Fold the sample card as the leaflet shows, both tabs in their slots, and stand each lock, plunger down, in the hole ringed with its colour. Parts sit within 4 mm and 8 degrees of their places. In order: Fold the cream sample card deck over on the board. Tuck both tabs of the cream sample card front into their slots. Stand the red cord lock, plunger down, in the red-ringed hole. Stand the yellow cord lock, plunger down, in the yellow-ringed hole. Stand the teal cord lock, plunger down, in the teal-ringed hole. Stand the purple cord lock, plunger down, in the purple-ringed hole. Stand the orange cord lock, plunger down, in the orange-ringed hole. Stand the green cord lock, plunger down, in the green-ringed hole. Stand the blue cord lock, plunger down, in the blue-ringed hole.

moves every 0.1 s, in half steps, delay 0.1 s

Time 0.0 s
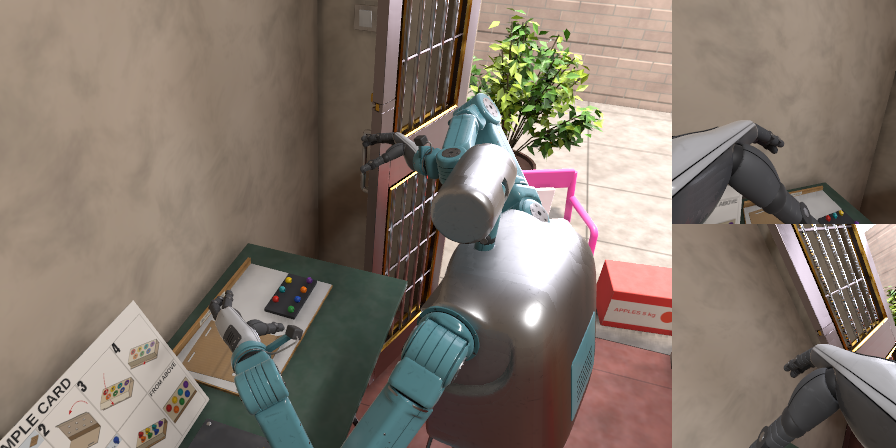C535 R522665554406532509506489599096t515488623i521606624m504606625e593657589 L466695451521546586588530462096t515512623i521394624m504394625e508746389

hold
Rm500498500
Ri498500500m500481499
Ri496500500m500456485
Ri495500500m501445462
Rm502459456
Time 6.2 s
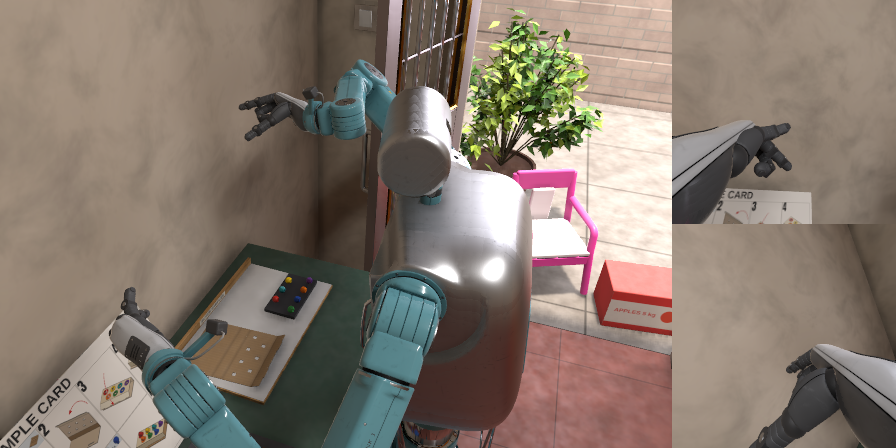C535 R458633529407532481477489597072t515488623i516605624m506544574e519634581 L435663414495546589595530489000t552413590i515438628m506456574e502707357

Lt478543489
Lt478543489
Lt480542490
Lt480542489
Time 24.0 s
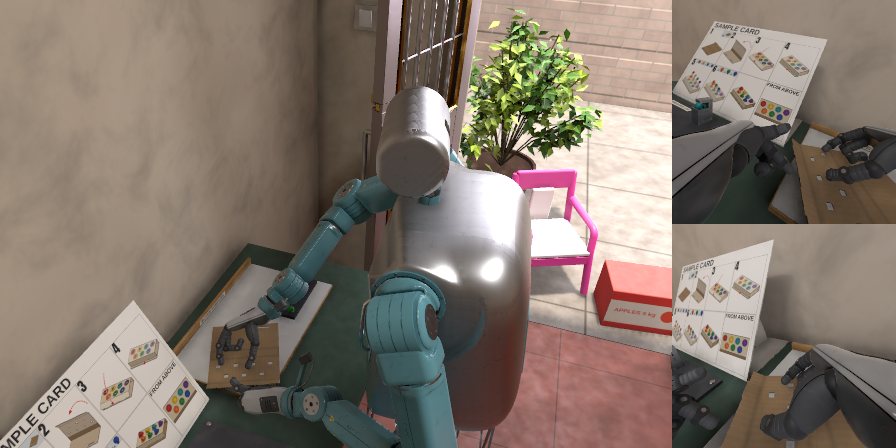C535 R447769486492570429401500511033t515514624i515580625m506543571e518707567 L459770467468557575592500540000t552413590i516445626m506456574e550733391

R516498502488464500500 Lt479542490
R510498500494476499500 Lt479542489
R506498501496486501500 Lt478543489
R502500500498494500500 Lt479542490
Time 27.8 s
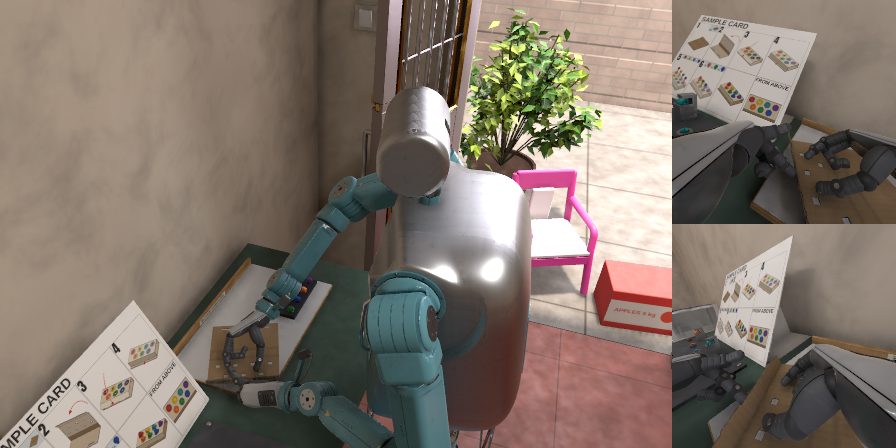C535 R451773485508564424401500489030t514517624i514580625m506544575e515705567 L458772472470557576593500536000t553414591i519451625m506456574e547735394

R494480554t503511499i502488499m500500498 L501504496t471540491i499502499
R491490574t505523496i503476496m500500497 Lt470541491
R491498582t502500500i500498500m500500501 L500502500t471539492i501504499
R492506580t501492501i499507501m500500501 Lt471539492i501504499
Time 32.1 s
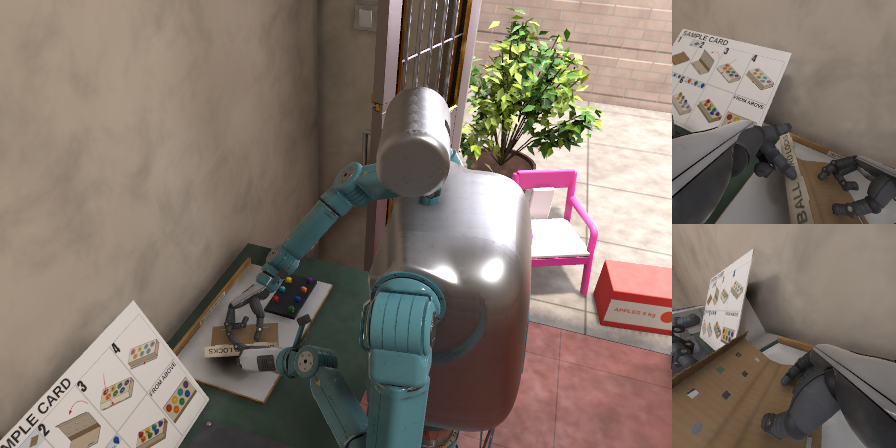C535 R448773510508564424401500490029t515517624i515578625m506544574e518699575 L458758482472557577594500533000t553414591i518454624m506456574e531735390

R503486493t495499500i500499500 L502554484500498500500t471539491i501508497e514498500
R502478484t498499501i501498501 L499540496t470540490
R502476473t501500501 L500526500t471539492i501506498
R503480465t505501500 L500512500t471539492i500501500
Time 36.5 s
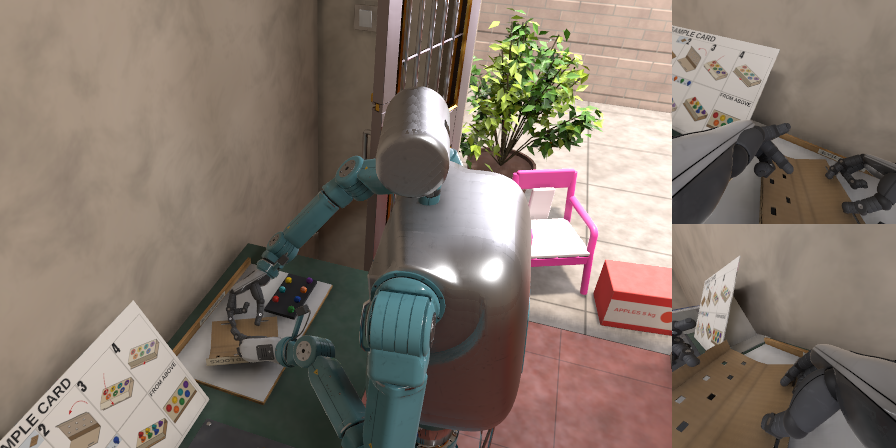C535 R448772522508564424401500490029t515517625i515577626m506544574e519696578 L457757491474557578595500532000t552413590i516444626m506456574e529737399

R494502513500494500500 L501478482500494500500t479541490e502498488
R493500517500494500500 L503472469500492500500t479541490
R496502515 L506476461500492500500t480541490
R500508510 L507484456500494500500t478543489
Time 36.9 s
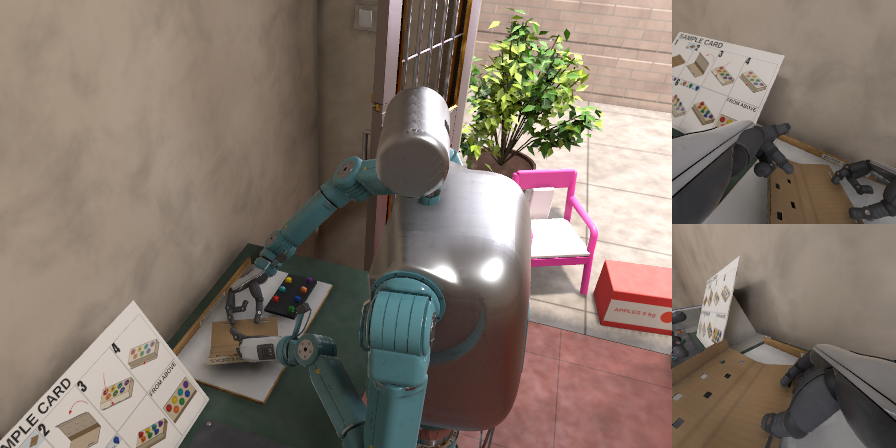C535 R447772524510564424401500487029t515517625i515577626m506544574e518696577 L457753488471557577594500535000t552413590i516444626m506456574e529737396

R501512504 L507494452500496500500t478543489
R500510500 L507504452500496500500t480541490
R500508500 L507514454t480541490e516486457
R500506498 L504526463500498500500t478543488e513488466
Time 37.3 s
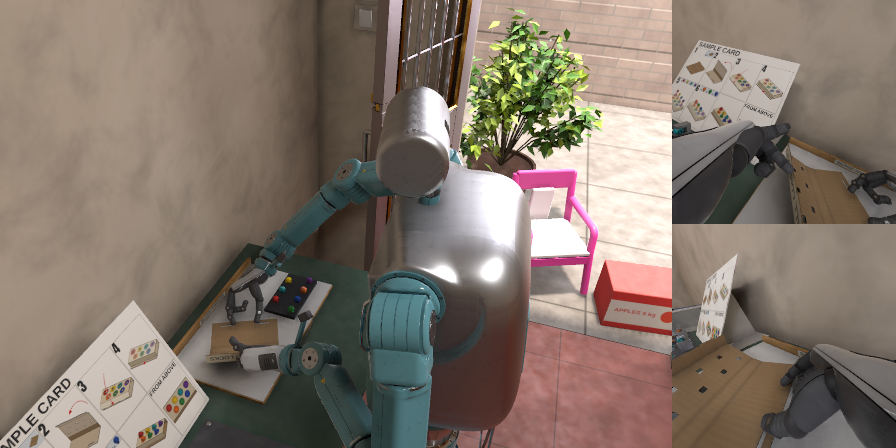C535 R446774526510564424401500487029t516516625i515577626m506544574e518698576 L459751478468558575592500539000t552413590i516445626m506456574e534735389

R499506494i500499500 L503540477t479542490e513492482
R500506488 L500548490t480542490e514498496
R501506482500498500500 L501550496t478543489e513500504
R501506480t498502499 L499546504t479542490e508504511
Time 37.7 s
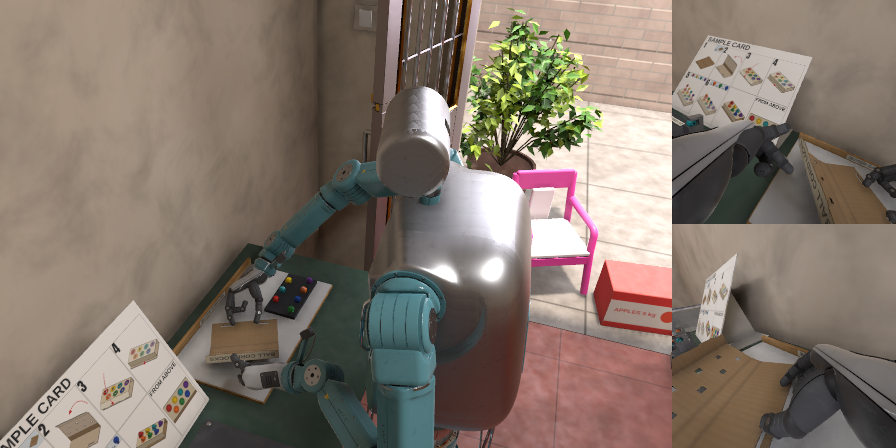C535 R446774525510564424401500487029t516516625i516576626m506544574e517698576 L459759472468558575592500539000t552413590i516445626m506456574e536733384

R502506484i499500499 L498538512t480542489
R500504488 L497526523t478543489
Rt497502500i499501500 L496516527500502500500t478544489
R501500494 L494510529t478543489
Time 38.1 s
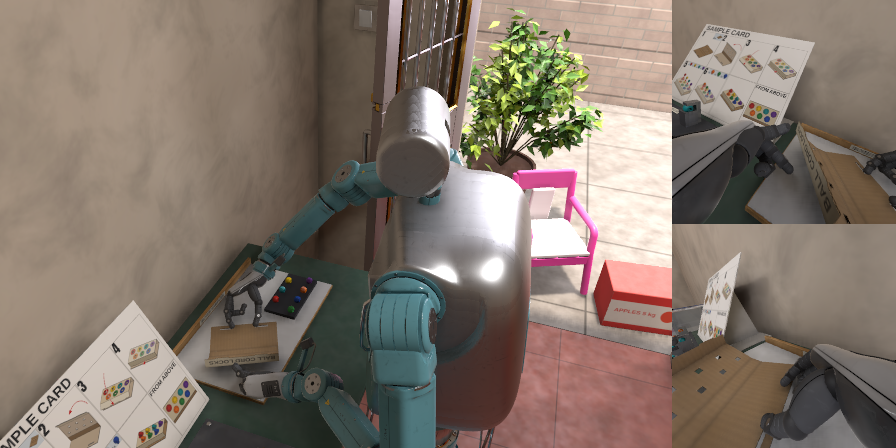C535 R446774523510564424401500486029t516516624i515576625m506544574e517698575 L459767475468557575592500539000t552413590i516445626m506456574e537734388

R502494498 L494508529t479542490
R503492491 L496504525t480542489
R505492477t500500501 Lt478544489
R506496461t501499500 Lt479542490
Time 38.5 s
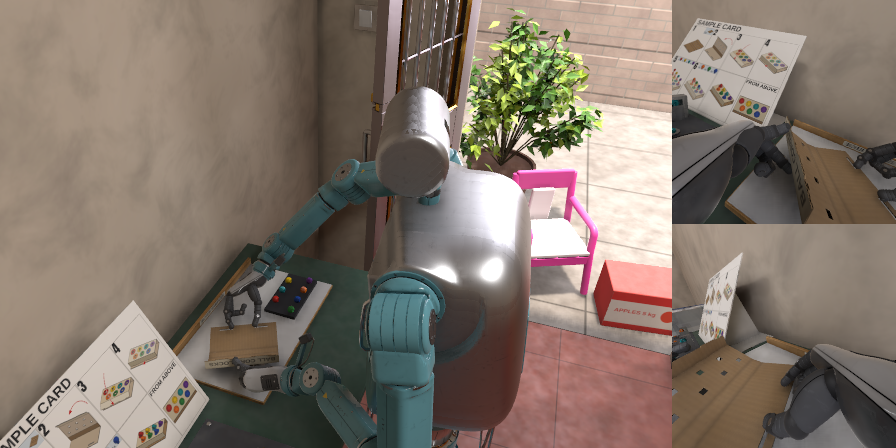C535 R446773521511564424401500486028t513518624i515577625m506544574e517697576 L458769481468557576592500539000t552413590i516445626m506456574e536736394

R506498450t502499500 Lt479542490
R507502454 Lt477543489i496504499
R505504467i501499500 Lt477541490i497504499
R503506481 Lt476541490
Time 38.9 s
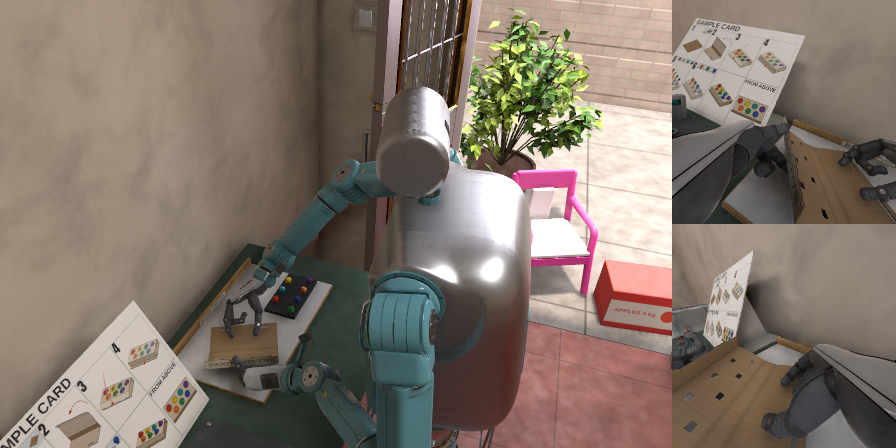C535 R448772512511564424401500486028t515517624i515577625m506544574e516698575 L458769481468557576592500539000t552413590i516444626m506456574e536736394

R501510492 Lt473542490i498506498
R500510498 Lt473542490i499506498
R500510500 Lt474541491
R502510500t498500500i499501500 Lt473540492i499505499
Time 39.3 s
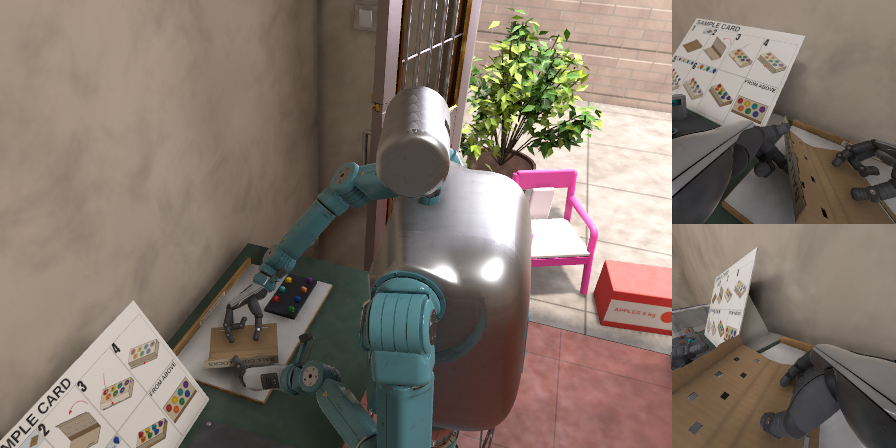C535 R448773510510564424401500486028t517516624i516576625m506544574e516699574 L458769481468557576592500538000t552413590i516444626m506456574e536736394

Rt497501500 Lt473540491i500505499
Lt471542491i500505499
Ri498502500 Lt473540492i500505499
Rt496501500 Lt473540491
Lt473542490i499505498
Rt496501500 Lt474540491i498505498
L498496502500502500500t475540491
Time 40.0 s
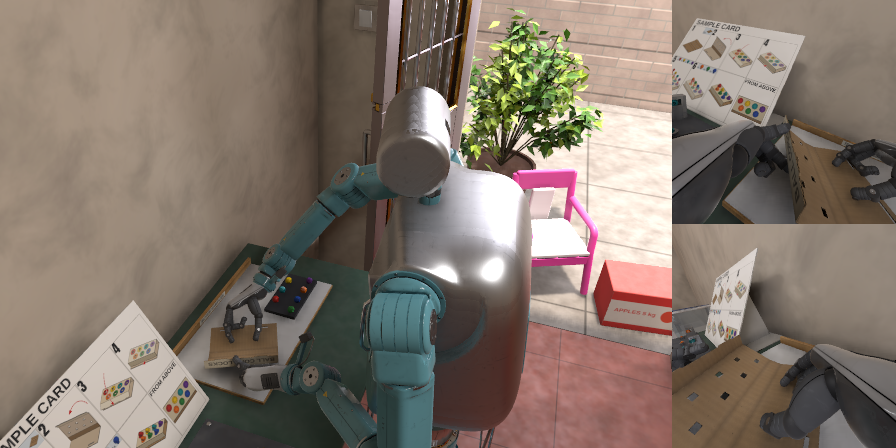C535 R448773510511564424401499486029t517516624i515576625m506544574e516699573 L458769481468557576592500538000t552413590i516443627m506456574e536736394

Rt495502500i498502500 L499486504500504500500t476540491i497503498
L500474510500504500500t473542490i498503499
L498466516500504500500t473542490
L496462527t474540491i499504498e477504510
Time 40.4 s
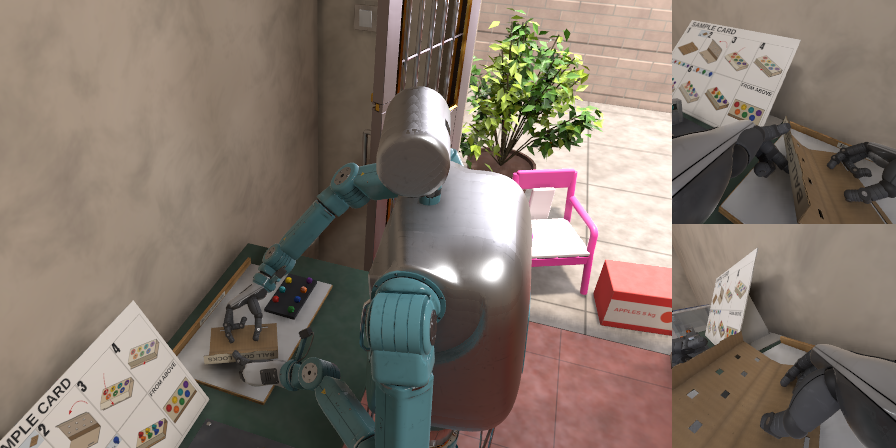C535 R448773510511564424401500486028t516517625i515576625m506544574e516699573 L458765482470557576593500536000t552413590i516443627m506456574e535736393

Rt495501500i499502501 L493462535500502500500t473540492i499506498
L493464546500504500500t471542490i500507498
R502512500i499503500 L492468552t472540492i500507498
L491476558500504498500t472540491i501508498
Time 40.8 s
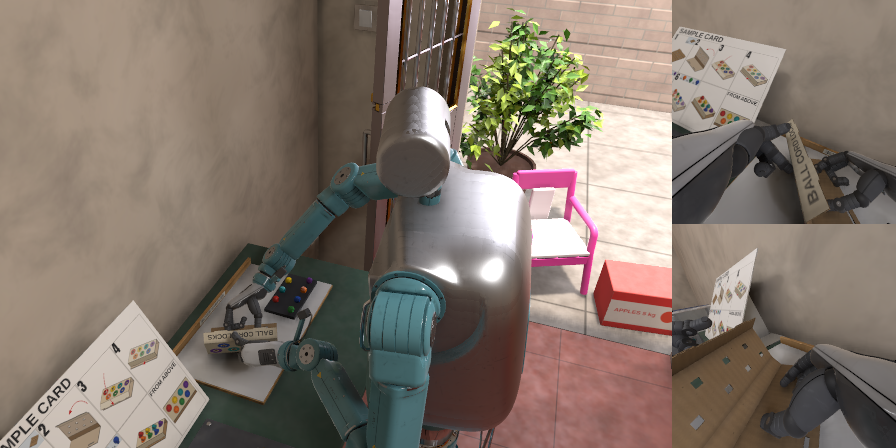C535 R448773510511564424401499486028t516516625i515576626m506544574e516699574 L457757490472557577594500534000t552413590i516444627m506456574e530737397

Rt494502499 L491484560496504499500t472540492i501509497
L492492554494504499500t471541491i501511497
L493500546494504499500t472540492i502511497e476500540
Ri499503500 L493504535496502499500t472540491i502512496e480498529
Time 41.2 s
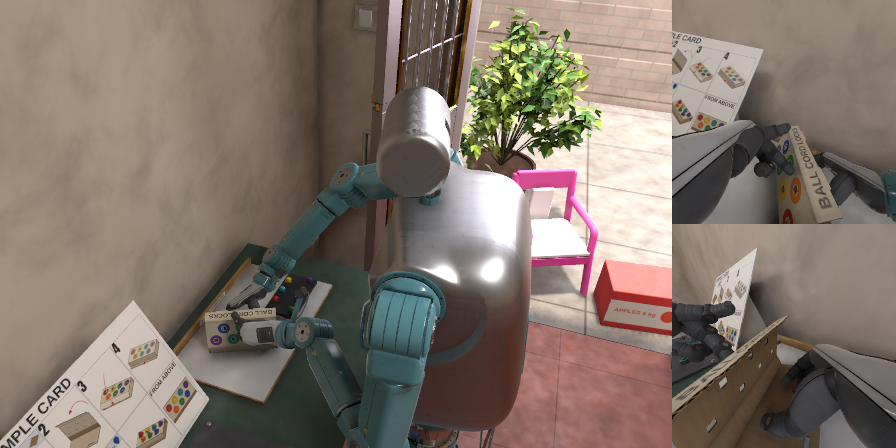C535 R448773510511564424401500486028t516517625i515576625m506544574e516699573 L456754502474560576595500532000t552413591i516447626m506456574e526738409

L495506523498502498500t470541491i502511497
L498502502t470541491i502514495
Rt493502499i499504501 L503498477504498499500t470541491i502513495
L505498453506496501500t472539491
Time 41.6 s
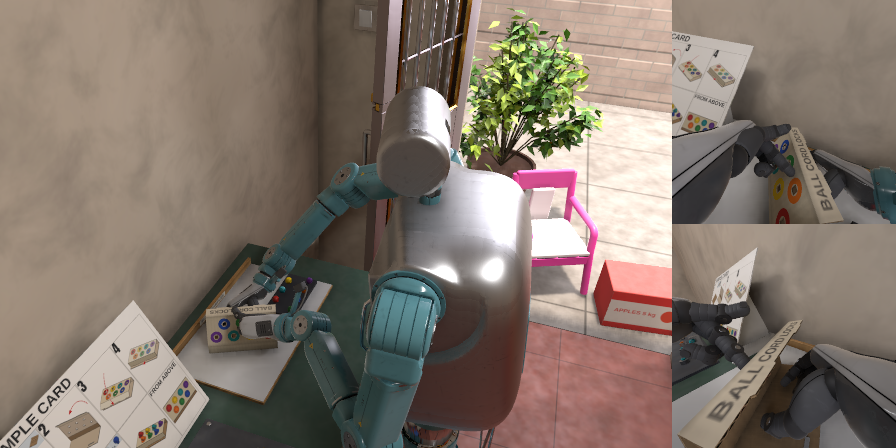C535 R448773510511564424401500486028t516517624i515577625m506544574e516699573 L455755505475561575595500531000t552414591i517450625m506456574e523738413

L508504436507496503500t471541490i502512495e514498433
L507516430507496503500t472539491i502511496e513494425
Ri499503500 L508530432502496502500t472540491e522492434
L507540440500496500500t470541491i501507497e527490449
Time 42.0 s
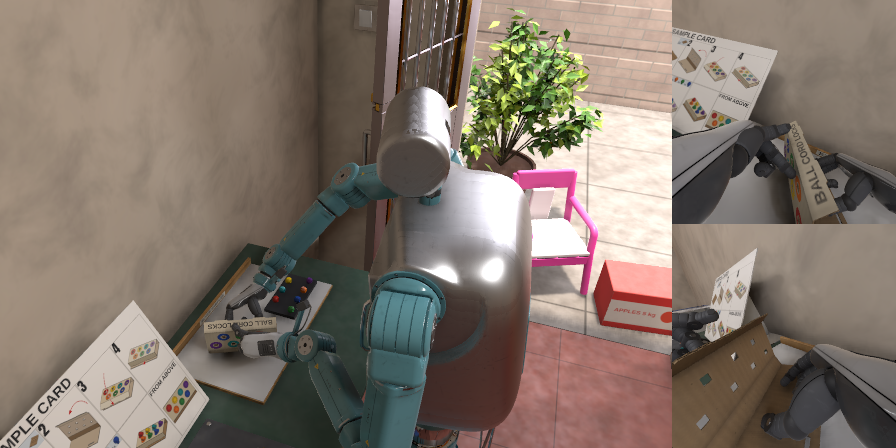C535 R448773510510564424401499486029t515516624i515577626m506544574e516699574 L457756491472557577594500534000t552414591i517453624m506456574e527737400

L505546453t471539492i500502499e524492462
L503538467500498500500t471539492e517494477
Lt470541490i500501500
L499506496t472539492i500502500
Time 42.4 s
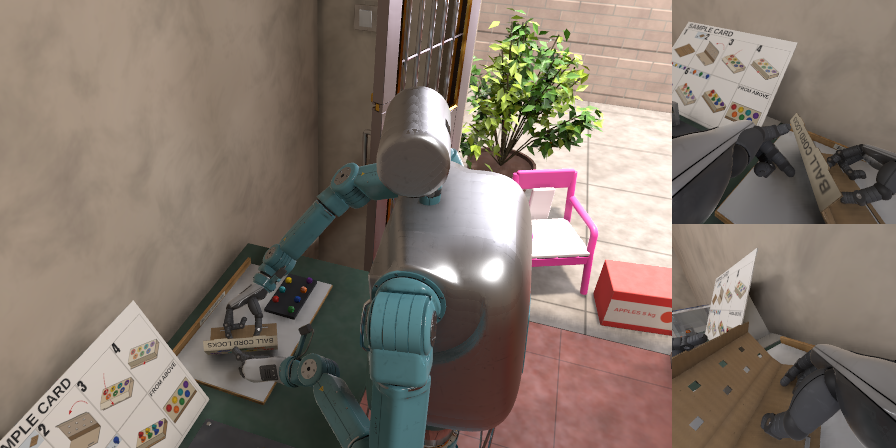C535 R448773510511564424401500486029t515517624i515577626m506544574e516699573 L458764482471557577593500536000t552413591i517450625m506456574e531736392

Rt493502500 L498502500t472540491i501504499
Ri499502500 Lt471541490i501506498
Ri499502499 Lt472539492
Lt471541490i500506498
Lt473539491i499504499
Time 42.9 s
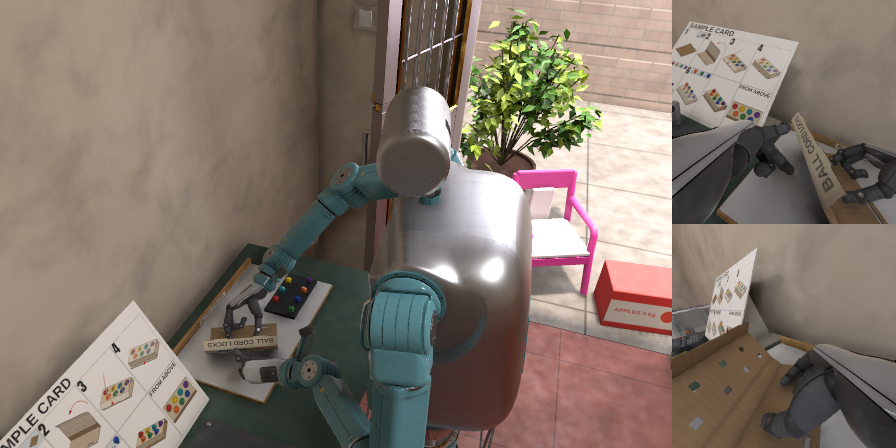C535 R448773510511564424401500486029t515517624i515578626m506544574e516699573 L458765482471557576593500536000t552414591i516446626m506456574e532735391

Rt492502499 Lt473540491
R502510500i499500500 L497504496t474539491i498504499
R502506500502502500500 L494512489t474541490i497503499
R502500500502504500500 L495522483500498500500t475540491
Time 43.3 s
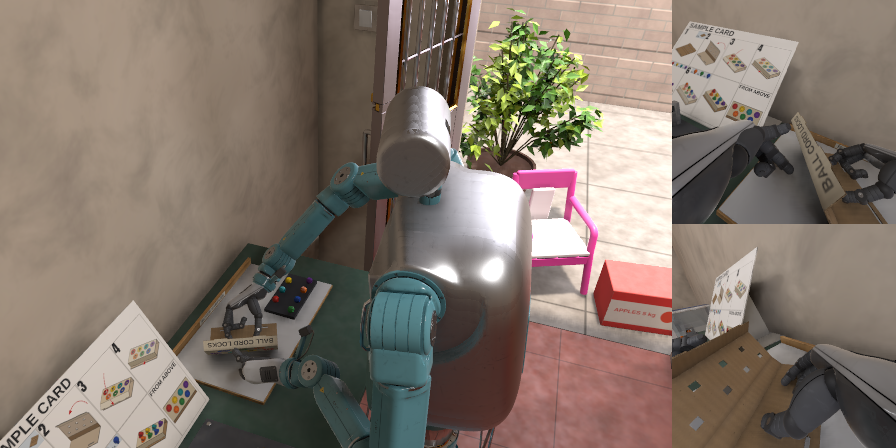C535 R448773510511564424401500486029t515517624i515578625m506544574e516699573 L458765482471557577593500536000t552413590i516445627m506456574e532735391

R502494500i500499501 L497528482t476540490
R501486496i501499501 L500526486t476542490i496504498
R500480488500500502500t497501500 L502522490t476542489
R502476475t504499501i501499500 L501514494t477542489i496505498
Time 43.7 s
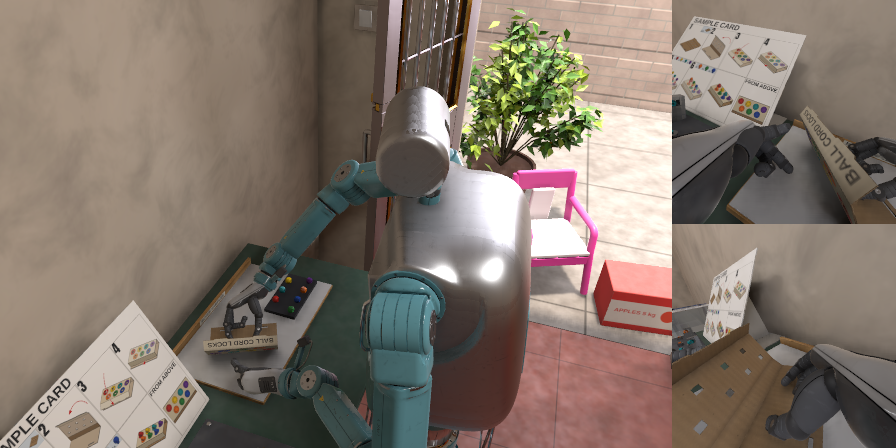C535 R448772509510564424401501487028t509518624i514578626m506544574e516697575 L458770479470557576593500536000t552413590i516443627m506456574e533735390

R505480465t506498501 L500508498t479541490
R506490463t506499501 Lt480541490
R505498465 L500500500t477543489
R502506473t502500500 Lt477541491i497505498
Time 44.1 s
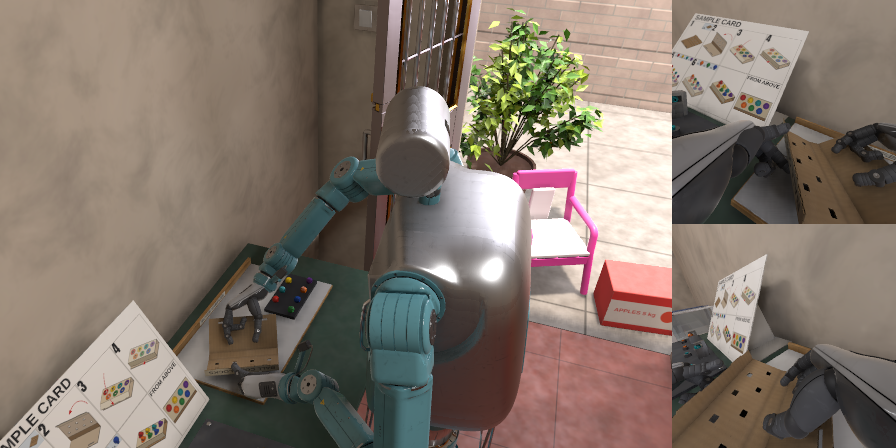C535 R449768503510564424401500487028t513517625i515577626m506544574e516696575 L458772478470557576593500536000t552413590i516443627m506456574e534735390

R502514486 Lt476540491
R501522494 Lt474542490i498505499
R500524500 Lt474540492i499505499
R500522500 Lt474540491
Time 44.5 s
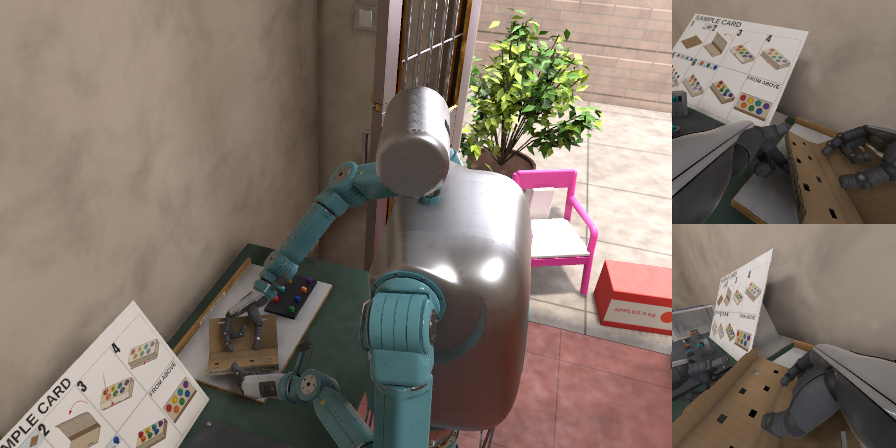C535 R449770499510564424401500487028t515517625i515577626m506544574e515698573 L458772478470557576593500536000t552413590i516444626m506456574e534735390

R500520500 Lt474540492
R500514500 Lt471542490i500506498
Lt471541491i500507498
Rt498500500 Lt473540492i501508498
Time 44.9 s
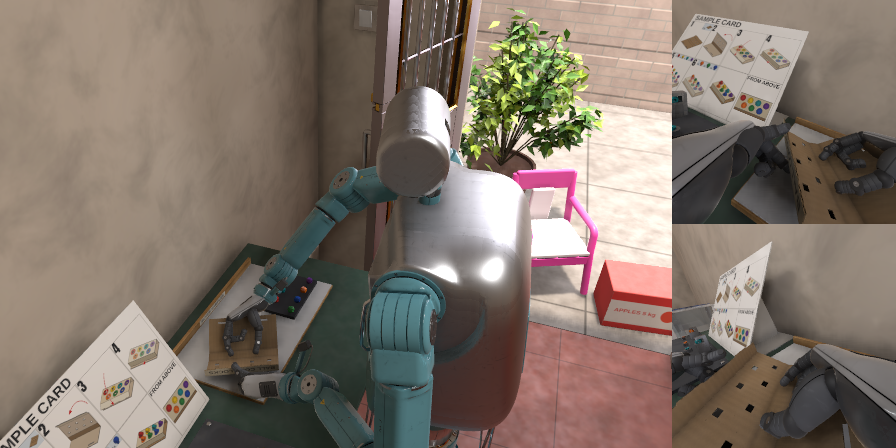C535 R449773499510564424401500487028t517517625i516576626m506544574e516701571 L458772478470557576593500537000t552413590i516443627m506456574e534735390

Rm500500501 Lt473540491i501509498
Ri499501500 Lt471542490
Rt497500499 Lt472540492i502510497
Rt496500499 Lt472540491i502510497
Ri498501499 L499492506t472539492i502511497
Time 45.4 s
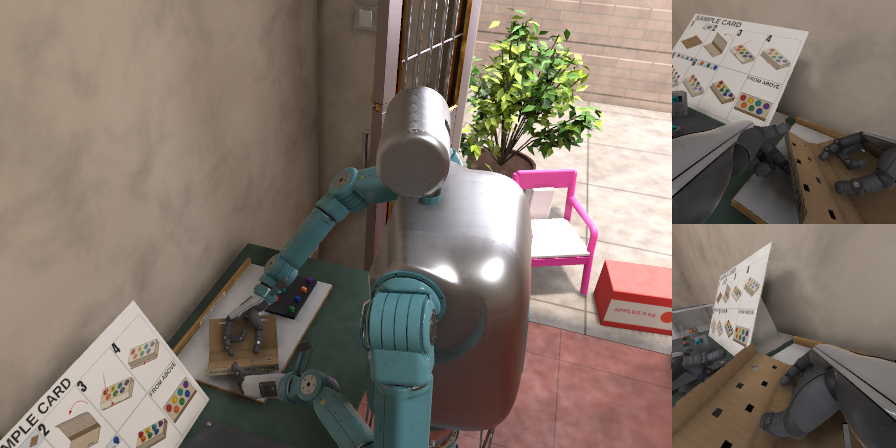C535 R449773499510564424401500487029t517516624i516576625m506543575e516701571 L458772478470557576593500537000t552413591i516446626m506456574e534735390

Rt496501500i498501500 L498476514t472540492i502510497
L498464525t472540491i502511496
Rt496501500 L497464531500502498500t470541491i502513496e478504514
L495468535t471540492e474506518
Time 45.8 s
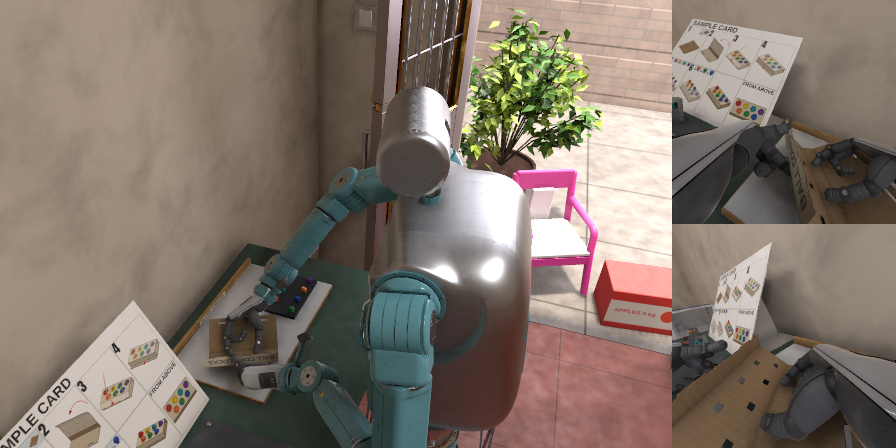C535 R449773499510564424401500487029t516516624i515576625m506544575e516701571 L457766481470557576593500537000t552413590i517449626m506456574e533735391

L494472537500504500500t472540492i502512496
Rt496502500 L494480539t472539492
Ri499502500 L496486537t470541490i502513495
L497494521t470541491i503514494
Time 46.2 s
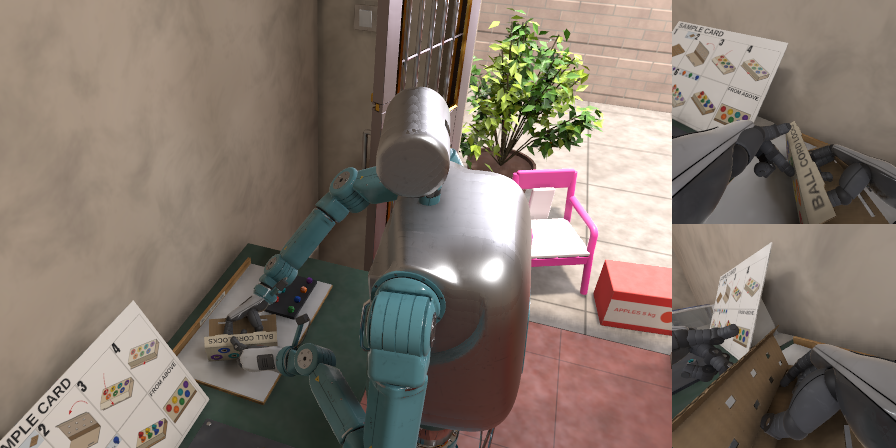C535 R449773499510564424401500487029t516516624i515576625m506544575e516701571 L456761489472557577594500535000t552413590i517449625m506456574e529737396

R502506500t495502500 L500502500t471540491i503514494
R502500502 L502506486t471539491i502512495
R501494506 L501504482t470540490
R498490512 L500498488t471539492i502510496
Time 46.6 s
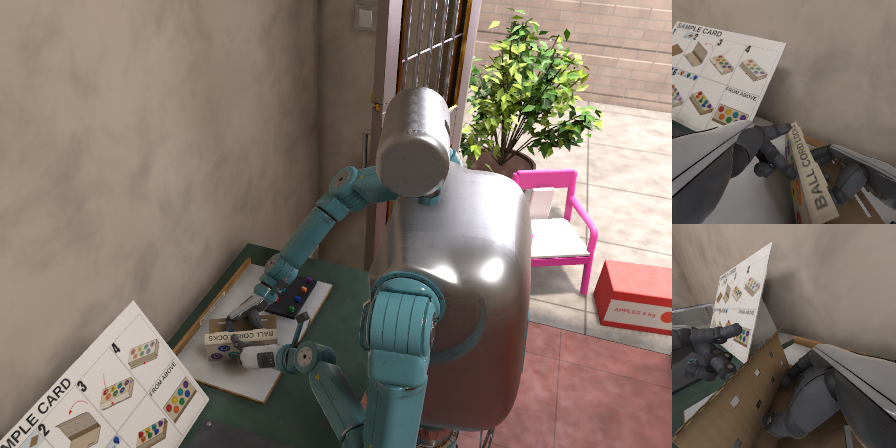C535 R449773499510564424401500487028t515518625i514578625m506544575e515701571 L457761489472557577594500535000t553414591i518455624m506456574e529737398

R497486523i501499500 L500490500t471539492i502508496
R497486533t498499499 L499484508t470541490
R495488545t502499500 L498484512t469541491i499500500
R492496556t503499500 L498486512t471539492i498497502
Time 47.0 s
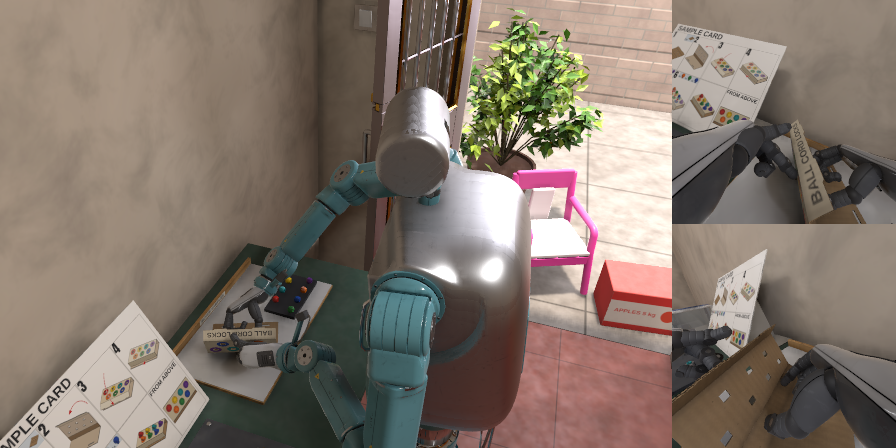C535 R449770504510564424401500487028t511518624i515577625m506544575e516698574 L457759489472557577594500535000t553414591i520456623m506456574e529737397

R491504562t503499500 L498490510t470541490i498497501
R493508560 Lt472539491i500501500
R492510552 L500498502t471539491i501504499
R494508539 Lt470541490
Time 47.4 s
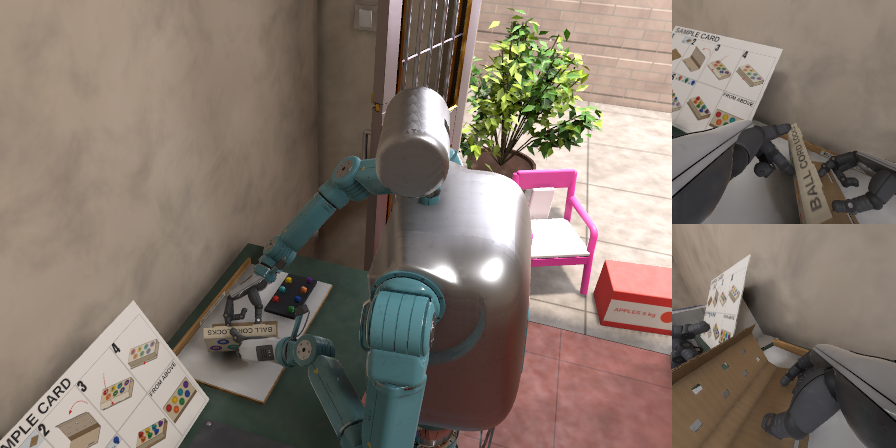C535 R447771517510564424401500487029t514517624i515577625m506544575e517696577 L456757491472557577594500535000t552414591i516447626m506456574e528737399

R498508525 Lt471539491i501504499
R500504514 L500502500t472539491i501506498
Lt472539491
Lt472540491
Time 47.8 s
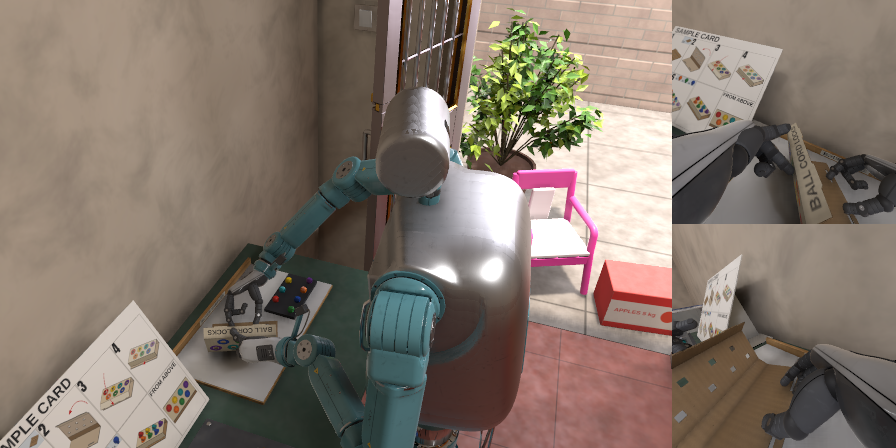C535 R447772522510564424401500487029t515517624i515577625m506544575e517696577 L456757491472557577594500535000t552413591i516447626m506456574e528737399

Lt472539492i501508498
Lt470541491i501504499
Lt471540492
Lt472540491
Lt471541490
Lt470541490
R501504506500502500500 L490504502500502500500t472539492e483498495
R502508514500506500500 L474514500500506500500t471541490
R502512516500506500500 L470516505500506500500t473539491
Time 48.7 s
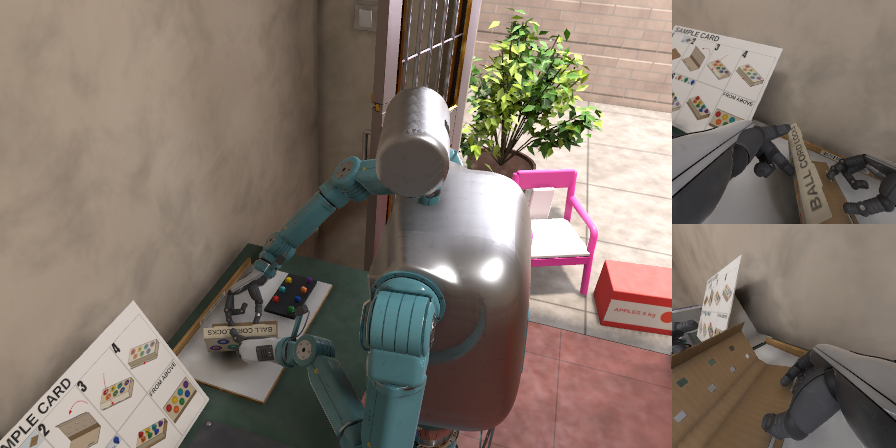C535 R447772522509564424401500488029t515517624i515577625m506544575e518696577 L456758491472557577594500534000t551414591i516447626m506456574e527737399

R502512510 L483508511500504500500t471541490
R501510504 L493496523t471541490
L496488537500502500500t472539492
Ri499500500 L495488549498504498500t471541490
